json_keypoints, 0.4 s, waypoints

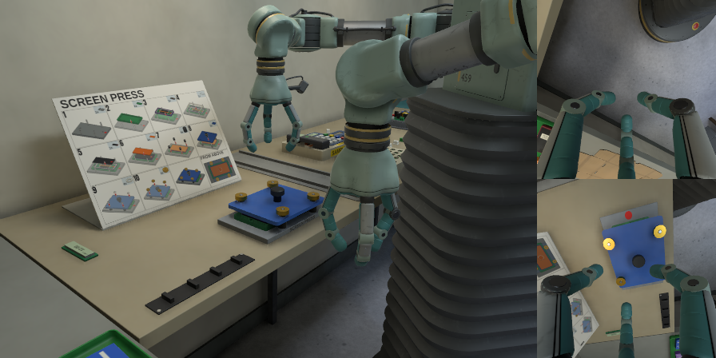R 512 -113 970, 0 0 -100, 6 100 0, 75, tips 0 -46 147, 39 23 147, -39 22 147. L 452 291 921, 0 0 -100, -96 -29 0, 36, tips 0 26 146, 23 -13 147, -23 -13 147. Base. Camera 675 832 1229, -16 -93 -34, -99 16 0
{"right": {"points": [512.0, -113.1, 1090.4, 509.2, -160.6, 970.5, 514.9, -66.1, 970.3], "thumb": [0.0, -45.7, 147.1], "index": [39.1, 22.8, 146.5], "middle": [-38.9, 22.5, 146.6]}, "left": {"points": [452.3, 290.0, 1041.4, 424.8, 282.4, 921.5, 478.9, 298.7, 921.3], "thumb": [0.0, 26.2, 146.2], "index": [22.7, -13.4, 146.5], "middle": [-22.9, -12.7, 146.8]}, "base": [0.0, 0.0, 0.000]}

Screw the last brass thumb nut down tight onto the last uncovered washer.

{"done": true}
